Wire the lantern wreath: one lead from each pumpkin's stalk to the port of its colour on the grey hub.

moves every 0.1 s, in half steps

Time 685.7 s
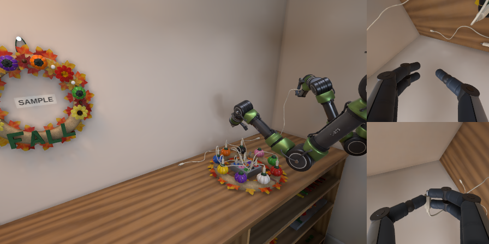C517 R676555558502553585486584447004t500489628i512509629m488510630e715610477 L585596544546537581426566512030t500524646i512477647m488477647e622605438

R420594504487460521500
R422594505487460521500
R422592505487458521500
R422592506487458521500
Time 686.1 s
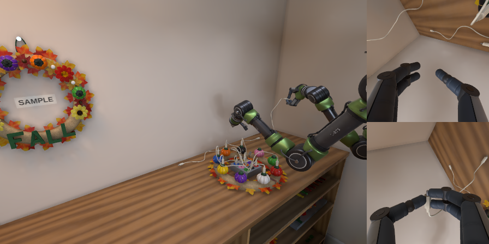C517 R663569558479558579490579439004t500489628i512509629m488510630e724614473 L585596544546537581426566512030t500524646i512477647m488477647e622605438

R422592506489460521500
R422592506489460521500
R422592505489460521500
R423590507487458521500 L504498502500502500500
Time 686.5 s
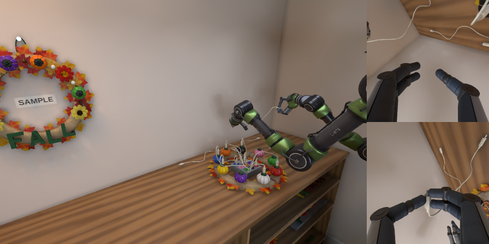C517 R649584559457559568496574433004t500489628i512509629m488510630e730616471 L585596544546537581426566512030t500524646i512477647m488477647e622605438

R424590505487458521500 L521496517496508498500
R425588508489458521500 L542496535493514495500
R425590508489460521500 L563498552490520494500
R425588508490460520500 L577502560488524493500
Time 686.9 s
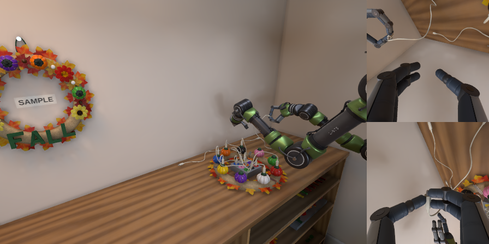C517 R636598560437557552504569428004t500489628i512509629m488510630e733616470 L590596548551538577428568514030t500524646i512477647m488477647e621602442

R427586509490462520500 L587512562488524493500
R430582508490462520500 L591522557489522495500
R439572507490466518500 L589536546491516496500
R450558505492472514500 L581544534494510498500
